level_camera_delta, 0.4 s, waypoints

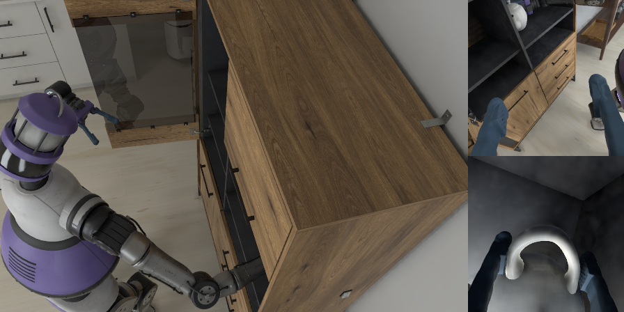R 307 1330 718, 22 3 98, 8 100 -5, 82. L -403 1193 916, 77 47 -42, -46 -4 -89, 100. Camera 1417, 5 82 57, 100 -6 0

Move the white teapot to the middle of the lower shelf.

R348497437501524502478 L499500500500500500500
